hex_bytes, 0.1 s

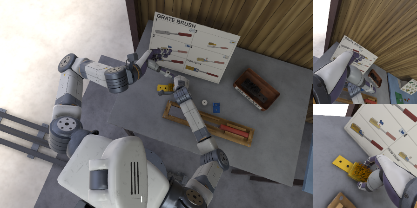R 121 1282 428, 0 100 0, 6 0 100, 48, tips 15 15 124, 24 78 125, 6 78 125, -10 40 65, -22 39 59. L 56 849 380, 94 35 -4, 6 -27 -96, 96, tips 15 12 123, 21 -106 124, 4 -106 125, -13 -107 122, -28 -104 102. Base. Camera 1300, 1 97 26, 100 -1 0

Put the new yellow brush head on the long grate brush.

8007FE7E7800800800AB08008147F47FB7E87FF8017EF7FD8008008008028037ED800800800800800800000800800800800800800800800800800800800800800800800800800
